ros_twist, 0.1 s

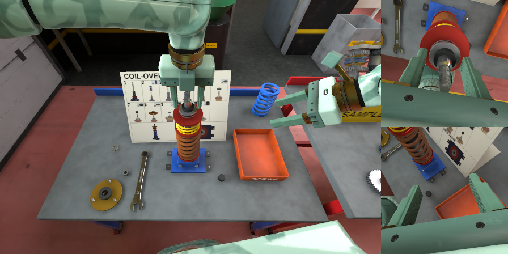R 400 -294 314, 41 57 -71, 82 -58 1, 70. L 456 -60 335, 1 0 -100, -17 -98 -1, 50. Base. Head -10 53. Camera 147 -13 644, 59 -11 -80, -17 -98 0

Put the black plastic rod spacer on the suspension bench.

right_twist: {linear: {x: 0.000, y: 0.000, z: 0.000}, angular: {x: 0.00, y: 0.00, z: 0.00}}
right_gripper: {position: 0.070}
left_twist: {linear: {x: 0.001, y: -0.002, z: -0.005}, angular: {x: 0.00, y: 0.00, z: 0.00}}
left_gripper: {position: 0.050}
cmd_vel: {linear: {x: 0.000, y: 0.000}, angular: {z: 0.00}}
head: {pan: 0.00, tilt: 0.00}
